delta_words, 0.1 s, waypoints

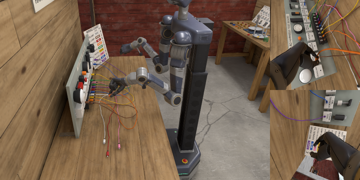R -111 762 1899, -36 64 67, -88 0 -48, 13, tips 15 27 125, 15 66 125, 6 44 74, -10 41 66, -21 40 59. L -147 712 1116, -66 65 -39, 51 0 -86, 3, tips 15 -34 124, 16 -58 126, 7 -45 63, -10 -43 56, -21 -42 51. Base. Camera 1733, 0 52 85, 100 0 0

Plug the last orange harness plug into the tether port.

R right 0 tipaway 0 close 1t500500499i500499500m500500500r500500500l500500499 L left 50 away 90 cw 11 close 3t502484494i502515494m500500500r500501500l500500500 B500501500
